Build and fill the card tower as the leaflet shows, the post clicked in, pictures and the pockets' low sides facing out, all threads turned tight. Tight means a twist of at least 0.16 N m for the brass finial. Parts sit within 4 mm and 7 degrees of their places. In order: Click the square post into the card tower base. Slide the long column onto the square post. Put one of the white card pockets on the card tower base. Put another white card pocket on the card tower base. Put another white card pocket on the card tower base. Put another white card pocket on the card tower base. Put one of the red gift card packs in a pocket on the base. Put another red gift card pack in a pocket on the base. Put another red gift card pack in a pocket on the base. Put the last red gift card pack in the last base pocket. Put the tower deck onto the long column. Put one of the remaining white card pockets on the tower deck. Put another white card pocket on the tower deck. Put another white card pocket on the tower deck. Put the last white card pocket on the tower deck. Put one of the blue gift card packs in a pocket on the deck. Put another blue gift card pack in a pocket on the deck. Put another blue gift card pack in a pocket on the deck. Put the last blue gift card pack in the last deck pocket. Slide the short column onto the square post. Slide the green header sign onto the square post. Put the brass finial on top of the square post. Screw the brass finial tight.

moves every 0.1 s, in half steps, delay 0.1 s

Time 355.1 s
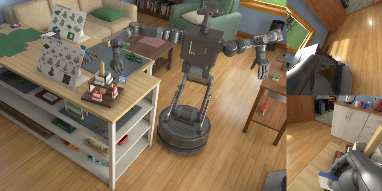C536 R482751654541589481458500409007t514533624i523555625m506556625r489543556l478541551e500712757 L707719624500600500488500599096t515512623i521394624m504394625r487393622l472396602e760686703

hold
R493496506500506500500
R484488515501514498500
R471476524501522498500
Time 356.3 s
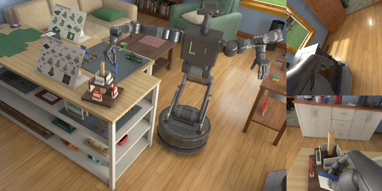C536 R464735666532587462419504441007t514533624i523555625m506556625r489543556l478541551e503712766 L707719624500600500488500599096t515512623i521394624m504394625r487393622l472396602e760686702

R456456510499542497500
R456458504499542497500
R458456496499540497500
R460456486499540497500
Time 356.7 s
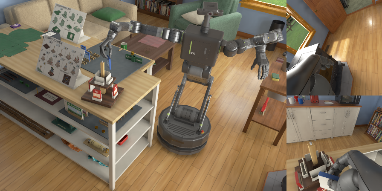C536 R454726667522586454406506466007t514533624i523555625m506556625r489543556l478541551e502710765 L707719624500600500488500599096t515512623i521394624m504394625r487393622l472396602e760686702

R461458480497540497500
R462458467497542497500e496466446
R464460459497542497500
R465462451498542499500
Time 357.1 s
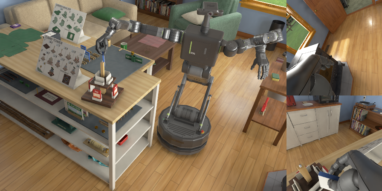C536 R446717663510585448401508493007t514533624i523555625m506556625r489543556l478541551e501706756 L707719624500600500488500599096t515512623i521394624m504394625r487393622l472396602e760686702

R466474449498542499500
R465496447496540498500
R466520449496540498500
R473552459498532499500
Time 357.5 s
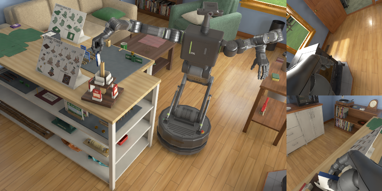C536 R439713652497583445403510521007t514533624i523555625m506556625r489543556l478541551e501699741 L707719624500600500488500599096t515512623i521394624m504394625r487393622l472396602e760686702

R484574473498520499500
R491574487498510499500
R497554497
R500528500
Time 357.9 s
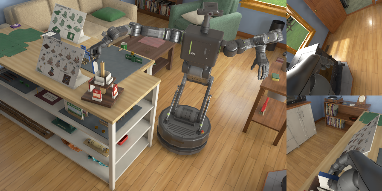C536 R435724648490583445406511533007t514533624i523555625m506556625r489543556l478541551e501702733 L707719624500600500488500599096t515512623i521394624m504394625r487393622l472396602e760686702

hold
hold
R502502501500502500500
R505504498497506497500t502512497m500494497e500494500
R508508497494510495500
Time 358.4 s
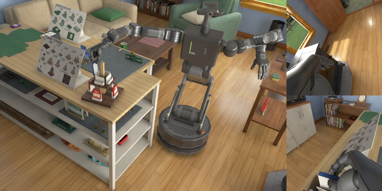C536 R435728648490583445407511534007t514533624i523555625m506556625r489543556l478541551e501703734 L707719624500600500488500599096t515512623i521394624m504394625r487393622l472396602e760686702

R509510495492510494500
R506512496
R503512497
R503514499
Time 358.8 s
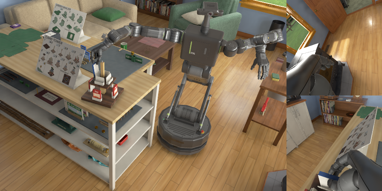C536 R437729647489581442409515539007t515533625i523555625m506556625r489543556l478541551e501703734 L707719624500600500488500599096t515512623i521394624m504394625r487393622l472396602e760686702

R502514501
R501514503
R502508505502500501500
R505506504504502502500
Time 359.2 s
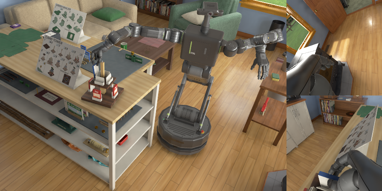C536 R437731647489581442409515539007t515533625i523555625m506556625r489543556l478541551e501704734 L707719624500600500488500599096t515512623i521394624m504394625r487393622l472396602e760686702

R505504498507502503500
R504506491512500503500
R503508488514500504500
R501510489512500503500
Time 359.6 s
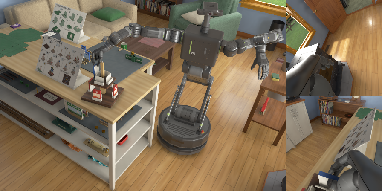C536 R437732647487583446409512540007t515533625i523555625m506556625r489543556l478541551e501704733 L707719624500600500488500599096t515512623i521394624m504394625r487393622l472396602e760686702

R501512489509500504500
R499512493507500503500
R501512494
R500514496
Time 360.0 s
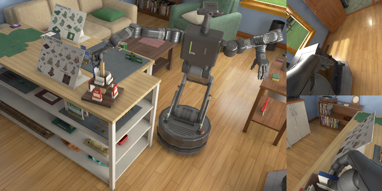C536 R437734645485586452409507540007t515533625i523555625m506556625r489543556l478541551e501703729 L707719624500600500488500599096t515512623i521394624m504394625r487393622l472396602e760686702

R499514497502500501500
R499514497
hold
Rt501512496i500495499
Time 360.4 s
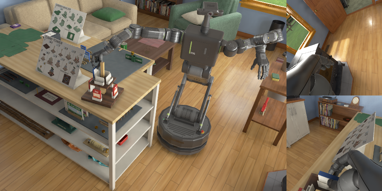C536 R437736645485587453409506541007t515533625i523555625m506556625r489543556l478541551e502704728 L707719624500600500488500599096t515512623i521394624m504394625r487393622l472396602e760686702

R500502500
hold
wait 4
Rt500507498i499497499m500497499
Rt500501500i500499500m500499500
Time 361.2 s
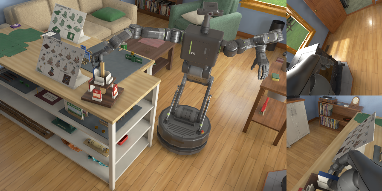C536 R437736645485587453409506541008t515533624i524555626m506556625r489543556l478541551e502704728 L707719624500600500488500599096t515512623i521394624m504394625r487393622l472396602e760686702

Rt500499500i500501500m500501500
Rt500499500i500502500m500502500
Rt500498500i500503500m500503500
Rt500498500i500503500m500503500
Rt500496500i500508500m500506500r500499502l500499502
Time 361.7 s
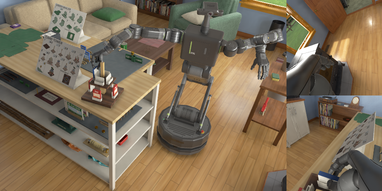C536 R437736645485587453409506541012t515531625i524557626m506558625r489543556l478541551e502704728 L707719624500600500488500599096t515512623i521394624m504394625r487393622l472396602e760686702

Rt500498500r500498506l500499503
Rt501500500m500504500r500499505l501497504
Rt500501500l501499505
R502496505r500500502
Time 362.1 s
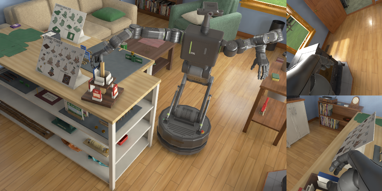C536 R437736645485587453409506541021t515528625i524565626m507564625r490541561l478540554e502704728 L707719624500600500488500599096t515512623i521394624m504394625r487393622l472396602e760686702

R505480513r500500502l500501503
R505460518r500500502l500500502
R506440520r500500502
R504434515t500498500i500502500m500502500
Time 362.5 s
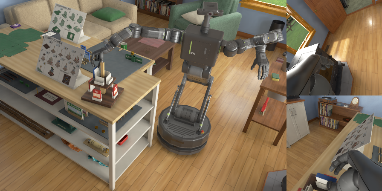C536 R438732647485587453409506541021t515528625i524565626m507565625r490541563l478540559e501703730 L707719624500600500488500599096t515512623i521394624m504394625r487393622l472396602e760686702

R503442508r500500501l501500501
R502462501r500499501
R501482498
R500496500r500499501
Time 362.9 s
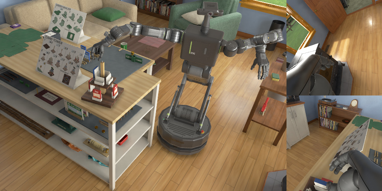C536 R439721649485587453409506540025t515527625i524567626m507566625r490541565l479539560e502700730 L707719624500600500488500599096t515512623i521394624m504394625r487393622l472396602e760686702

hold
hold
hold
hold
B494497500
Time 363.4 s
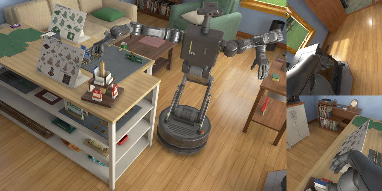C536 R439720649485587453409506541025t515527625i524567626m507567625r490540566l479539560e502699730 L707719624500600500488500599096t515512623i521394624m504394625r487393622l472396602e760686702

B483492501
B469486502
R499498511498500499500 B457481502
B448477502
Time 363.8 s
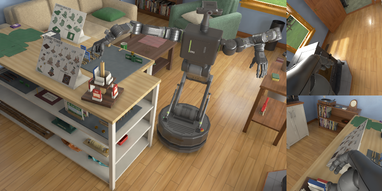C536 R439720656485587453409506540025t515527625i524567626m507567625r490540566l479539560e502699736 L707719633500600501488499599096t515512623i521394624m504394625r487393622l472396602e760686710

B443475502
B442474503
R501504498 B444474503
B449476503
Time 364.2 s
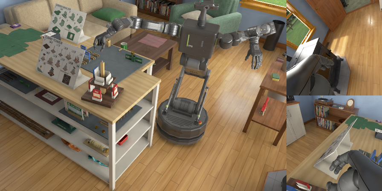C536 R439720682485587453408506540025t515527625i524567626m507567625r490540566l479539560e502699760 L707719660500600500487500599096t515512623i521394624m504394625r487393622l472396602e760686735

B457481502
B468486501
B481492500
B492495500
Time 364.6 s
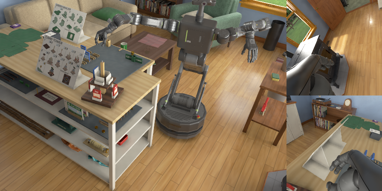C536 R439720698486587452408506539025t515527625i524567626m507567625r490540566l479539560e501699780 L707719678500600500487500599096t515512623i521394624m504394625r487393622l472396602e760686756

B493492502
B486482503
B475471505
B467461506
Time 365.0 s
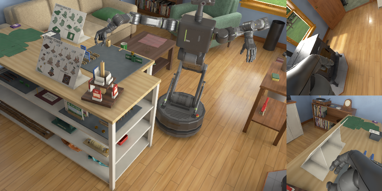C536 R438720700486587453408506539025t515527625i524567626m507567625r490540566l479539560e499699785 L706720681500600501486499599096t515512623i521394624m504394625r487393622l472396602e758686762

B462455507
B459452508
B459452508
B461453508
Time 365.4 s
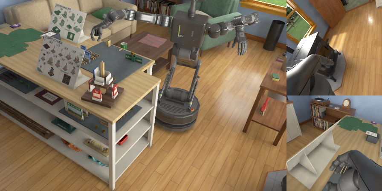C536 R427720721487587452407506537025t515527625i524567626m507567625r490540566l479539560e489699803 L696719708500600500484500599096t515512623i521394624m504394625r487393622l472396602e748686785

B465458507
B470465506
B479475504
B488486502
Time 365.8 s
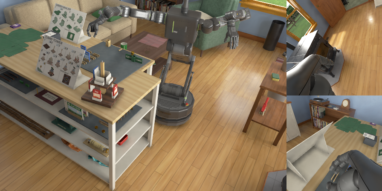C536 R418720737488587452406507535025t515527625i524567626m507567625r490540566l479539560e478699820 L687718729500600500482500598096t515512623i521394624m504394625r487393622l472396602e737686808

hold
hold
hold
hold
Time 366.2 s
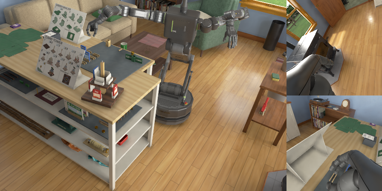C536 R418720738488587452406506534025t515527625i524567626m507567625r490540566l479539560e475699824 L687719731500600500482500598096t515512623i521394624m504394625r487393622l472396602e735686813

hold
hold
hold
R497506503504496500500
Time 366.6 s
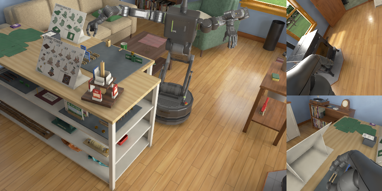C536 R417720739488587452406506535025t515527625i524567626m507567625r490540566l479539560e475699824 L686719731500600500482500598096t515512623i521394624m504394625r487393622l472396602e735686813

R490512507508490497500
R484520510513482495500
R480524515518476495500
R476530518523472497500
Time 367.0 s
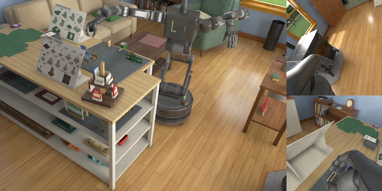C536 R416722740492589456405506529025t515527625i524567626m507567625r490540566l479539560e475700824 L686719731500600500482500598096t515512623i521394624m504394625r487393622l472396602e735686813

R474532519525470498500
R474534519528470497500
R474534519527468499500
R476532518526468501500
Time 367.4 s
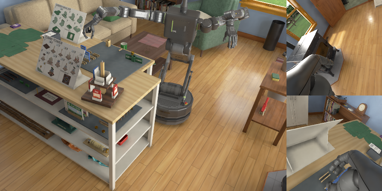C536 R411728744502596471401505510025t515527625i524567626m507567625r490540566l479539560e476700821 L686719731500600500482500598096t515512623i521394624m504394625r487393622l472396602e735686813

R476534520525468503500
R476534520527468504500
R476536520528468506500
R476534520527468508500
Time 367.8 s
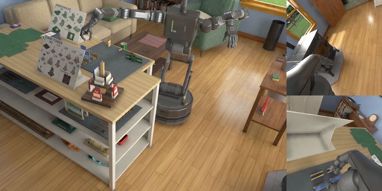C536 R406735749505599489401504489025t515527625i524567626m507567625r490540566l479539560e477702817 L686719731500600500482500598096t515512623i521394624m504394625r487393622l472396602e735686813

R476536520527468508500
R476534520524470509500
R478536519524470509500
R478536519524470511500
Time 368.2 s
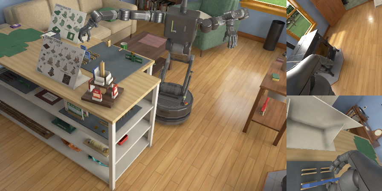C536 R401742754499599510406503466025t515527625i524567626m507567625r490540566l479539560e478704814 L686719731500600500482500598096t515512623i521394624m504394625r487393622l472396602e735686813

R478536519525468514500
R477536522524468515500
R479536521521468516500
R479536521521470516500
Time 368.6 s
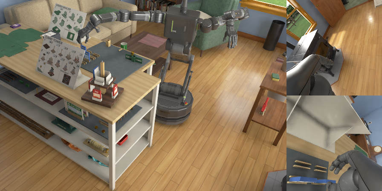C536 R396749758487596525415502447025t515527625i524567626m507567625r490540566l479539560e477707815 L686719731500600500482500598096t515512623i521394624m504394625r487393622l472396602e735686813

R479536521520470518500e489510534
R481538522520470518500
R480536524518468519500
R481534522516470518500
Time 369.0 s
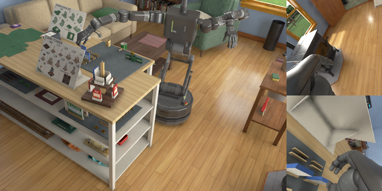C536 R391755762471590533426501433025t515527625i524567626m507567625r490540566l479539560e474710821 L686719731500600500482500598096t515512623i521394624m504394625r487393622l472396602e735686813

R484532521512474517500
R489524515509482513500
R491518509507488510500
hold
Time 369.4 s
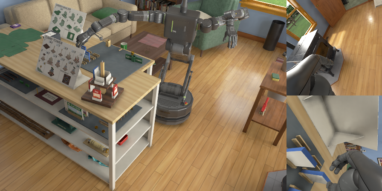C536 R387760767454582535440500420025t515527625i524567626m507567625r490540566l479539560e473713829 L686719731500600500482500598096t515512623i521394624m504394625r487393622l472396602e735686813

R499504502501496503500
R500502500
hold
hold
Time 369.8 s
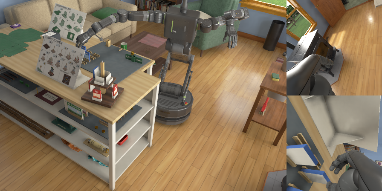C536 R386761767452581534442500418025t515527625i524567626m507567625r490540566l479539560e473713830 L686719731500600500482500598096t515512623i521394624m504394625r487393622l472396602e735686813

R501510498
R500520500
R500532500
R500536500
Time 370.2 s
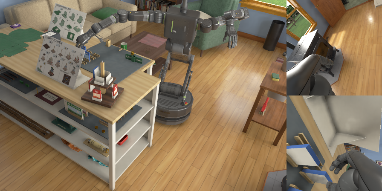C536 R386763767452581534442500418025t515527625i524567626m507567625r490540566l479539560e473714830 L686719731500600500482500598096t515512623i521394624m504394625r487393622l472396602e735686813

R501534498
R501526498
R500514500
hold
